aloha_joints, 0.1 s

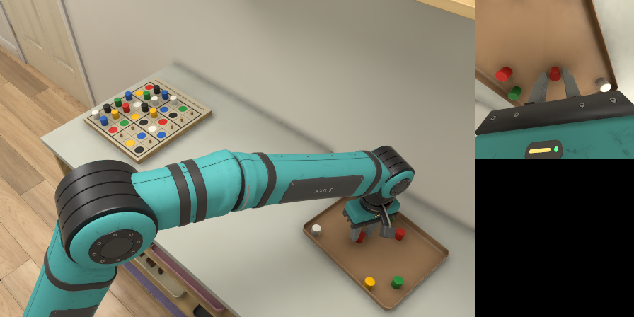R joints 2 25 87 0 68 -83, 879 -32 33, 0 0 -100, -99 16 0, 30. Camera 364 -394 886, 31 61 -73, 89 -45 0
[0.040, 0.430, 1.518, 0.004, 1.187, -1.452, 0.27]

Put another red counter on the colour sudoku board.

[0.039, 0.435, 1.529, 0.004, 1.172, -1.451, 0.27]
